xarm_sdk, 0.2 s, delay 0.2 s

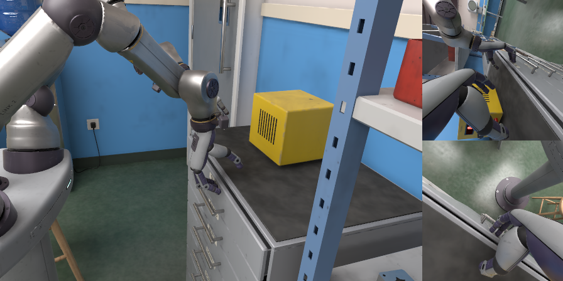R 574 -15 97, 70 18 -69, -67 -17 -72, 70, tips 16 8 137, 26 94 138, 6 95 138, -16 95 134. L 549 205 186, 65 2 -76, -20 97 -15, 89, tips 17 2 137, 27 -104 138, 6 -104 138, -17 -105 134. Camera 466 -740 525, 8 91 -41, 100 -7 4
right.set_servo_cartesian([574.1, -14.6, 97.1, -134.0, 0.1, -75.4])
right.set_gripper_position(566)
right.move_thumb(16.3, 7.8, 137.0)
right.move_index(26.4, 94.2, 138.0)
right.move_middle(5.5, 94.9, 138.1)
right.move_ring(-15.7, 94.8, 134.1)
left.set_servo_cartesian([549.0, 204.9, 185.5, -169.1, 39.7, -161.2])
left.set_gripper_position(718)
left.move_thumb(16.6, 1.8, 136.7)
left.move_index(27.3, -103.7, 138.3)
left.move_middle(5.5, -104.2, 137.8)
left.move_ring(-16.6, -104.6, 133.8)

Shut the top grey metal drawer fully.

right.set_servo_cartesian([580.7, -12.6, 97.0, -133.8, 0.1, -75.3])
right.set_gripper_position(553)
right.move_thumb(16.4, 7.9, 137.0)
right.move_index(26.3, 92.2, 138.1)
right.move_middle(5.5, 93.9, 138.2)
right.move_ring(-15.9, 94.6, 134.1)
left.set_servo_cartesian([549.0, 204.9, 185.4, -169.1, 39.7, -161.2])
left.move_thumb(16.7, 1.7, 136.7)
left.move_index(27.7, -103.1, 138.2)
left.move_middle(5.5, -103.7, 137.8)
left.move_ring(-16.5, -104.9, 133.8)
